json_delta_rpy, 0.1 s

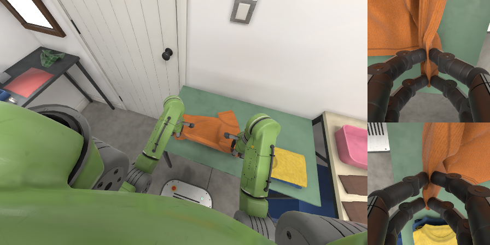R 370 -158 930, 5 0 -100, 100 1 5, 0, tips 18 -6 147, 18 9 147, -18 5 148, -18 -11 148. L 398 155 875, 6 0 -100, -100 -1 -6, 0, tips 19 6 147, 18 -9 148, -18 -6 147, -18 9 147. Base. Camera 94 20 1567, 47 15 -87, 30 -95 0

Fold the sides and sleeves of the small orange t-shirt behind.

{"right": {"position": {"x": -3.0, "y": -0.2, "z": -2.6}}, "left": {"position": {"x": -2.2, "y": 0.0, "z": -1.6}}}
